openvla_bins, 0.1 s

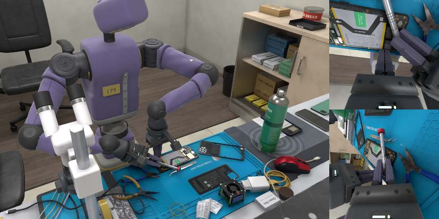R -23 176 928, 84 38 40, -32 92 -21, 7. L -25 154 971, 0 85 53, -86 27 -44, 1. Camera 666, 1 -85 -53

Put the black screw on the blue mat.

128 128 128 128 128 128 0 128 126 127 128 128 128 0
